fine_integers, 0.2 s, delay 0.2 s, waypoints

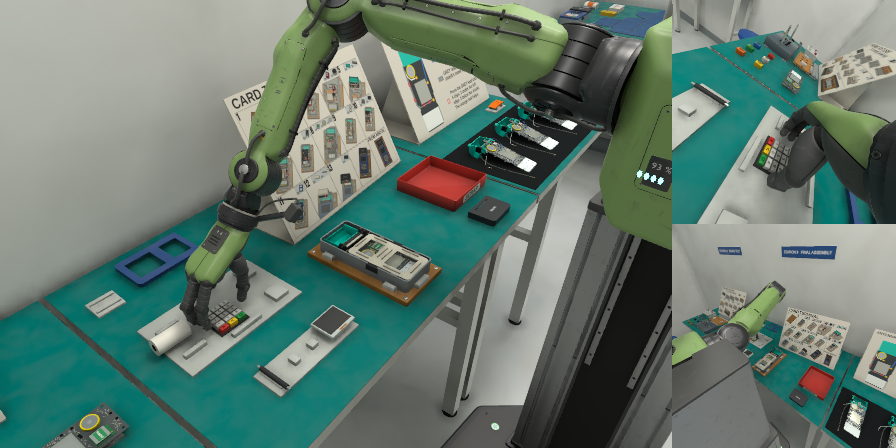R 475 -469 851, 2 0 -100, 100 8 2, 63, tips 15 8 124, 24 86 125, 6 86 125, -10 40 66. Base. Camera 791 93 1443, -59 -57 -57, -70 71 0
47458,-46855,85065,21219,22979,161,6261,1482,803,12421,2366,8562,12539,630,8565,12507,-1018,3983,6620,0,0,0

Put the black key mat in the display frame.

47538,-46808,84600,21300,22982,211,6295,1495,777,12419,2363,8581,12539,626,8583,12510,-1018,3975,6620,-43,0,1
